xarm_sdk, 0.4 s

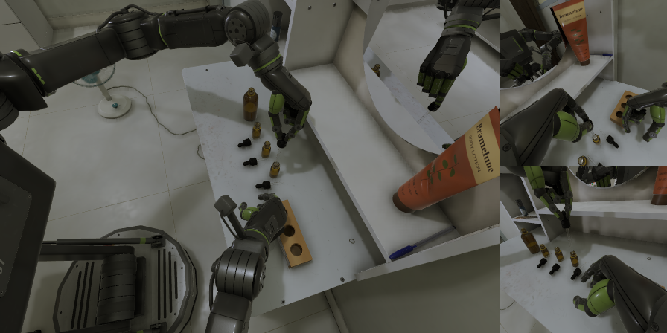R 499 55 55, -19 64 -74, 96 29 0, 17, tips 15 24 124, 15 69 125, 6 43 74, -10 40 66, -22 39 60. L 578 147 177, -12 -33 -94, -90 43 -3, 0, tips 15 -39 124, 16 -55 125, 7 -43 70, -10 -41 62, -21 -40 56. Base. Camera 428 -161 594, 13 50 -86, 98 -19 4
right.set_servo_cartesian([499.5, 54.6, 55.1, 179.9, -41.9, 106.8])
right.set_gripper_position(153)
right.move_thumb(14.7, 23.9, 124.2)
right.move_index(15.2, 68.8, 125.0)
right.move_middle(6.4, 43.5, 74.3)
right.move_ring(-9.9, 40.3, 66.3)
right.move_little(-21.6, 39.2, 60.1)
left.set_servo_cartesian([578.0, 147.4, 176.9, -178.0, -20.7, -116.3])
left.set_gripper_position(0)
left.move_thumb(15.3, -39.4, 123.7)
left.move_index(16.3, -54.6, 124.8)
left.move_middle(6.6, -43.1, 70.2)
left.move_ring(-10.4, -40.7, 62.2)
left.move_little(-21.3, -39.8, 56.3)
base.move(0.0, 0.0, 0.0)

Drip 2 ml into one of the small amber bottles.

right.set_servo_cartesian([499.6, 54.6, 55.0, 179.9, -41.8, 106.8])
right.move_thumb(14.8, 23.7, 124.2)
right.move_index(15.1, 69.1, 125.0)
right.move_middle(6.4, 43.5, 74.4)
right.move_ring(-9.9, 40.3, 66.4)
right.move_little(-21.4, 39.2, 60.1)
left.set_servo_cartesian([577.4, 149.0, 186.5, -177.2, -20.2, -116.6])
left.move_thumb(16.3, -43.5, 122.6)
left.move_index(17.3, -50.6, 123.8)
left.move_middle(6.6, -43.2, 65.8)
left.move_ring(-10.3, -41.2, 58.6)
left.move_little(-21.2, -40.6, 53.6)
base.move(0.0, 0.1, 0.0)
